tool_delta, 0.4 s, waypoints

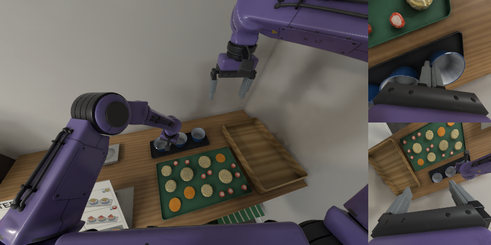R 144 253 345, 0 100 0, -100 0 -4, 94. L -98 658 387, -19 98 5, -95 -19 26, 5. Base. Head -2 49. Camera 1531, 0 76 65, 100 0 0

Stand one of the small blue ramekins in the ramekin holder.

R500500500 L503519453501500499495 B500500500
